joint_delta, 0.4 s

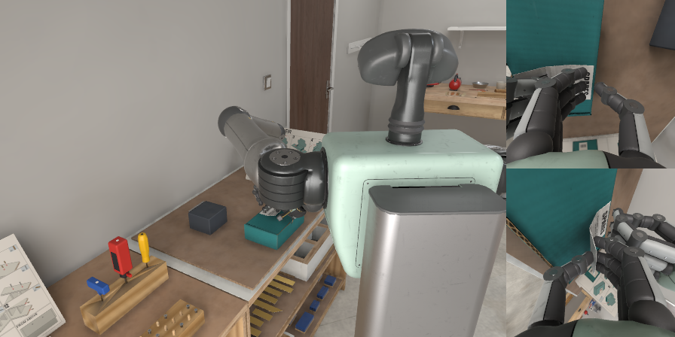R joints 74 -1 -110 81 -19 -52 93, 618 210 926, 74 37 -56, 29 58 77, 0, tips 0 -3 141, 23 12 146, 0 9 144, -23 11 147. L joints 99 26 -125 68 -65 12 12, 654 288 933, 6 11 -99, 52 84 12, 11, tips 0 15 145, 23 -14 147, 0 -14 147, -23 -14 147. Torso joints 803. Base. Camera -633 275 1654, 91 4 -40, 3 -100 -3

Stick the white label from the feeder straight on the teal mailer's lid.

R501509498515502493500500t500516489i500500500m500480490r500500500 L491485499475503507495501t500500500i500500500m500500500r500500500 B500500500
